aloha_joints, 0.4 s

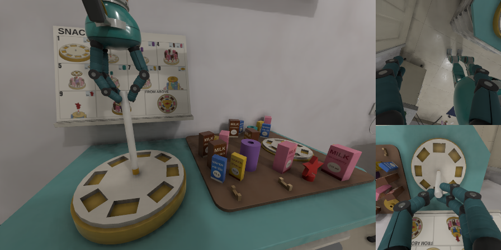R joints 122 51 -98 92 115 -79 -8, 485 -99 242, 0 0 -100, 37 93 0, 3, tips 0 -13 145, 12 11 146, -12 3 145. L joints 93 103 -51 126 -60 101 -38, 312 325 323, 0 0 -100, 0 -100 0, 126, tips 0 75 145, 12 -74 147, -12 -74 147. Torso joints 469. Base. Head -35 18. Camera 185 -54 263, 78 -54 -31, -57 -82 0
[1.625, 1.793, -0.898, 2.203, -1.050, 1.770, -0.669, 1.00, 0.000, 0.075, 0.145, 0.012, -0.074, 0.147, -0.012, -0.074, 0.147, 2.127, 0.895, -1.707, 1.610, 2.015, -1.375, -0.141, 0.02, 0.000, -0.013, 0.145, 0.012, 0.011, 0.146, -0.012, 0.003, 0.145, 0.469, 0.000, 0.000, 0.000, -0.607, 0.314]

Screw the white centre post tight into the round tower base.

[1.623, 1.795, -0.898, 2.202, -1.050, 1.768, -0.672, 1.00, 0.000, 0.075, 0.145, 0.012, -0.074, 0.147, -0.012, -0.074, 0.147, 2.217, 0.877, -1.834, 1.609, 2.097, -1.298, 0.775, 0.00, 0.000, 0.000, 0.139, 0.012, 0.001, 0.142, -0.012, -0.001, 0.143, 0.469, 0.000, 0.000, 0.000, -0.605, 0.314]
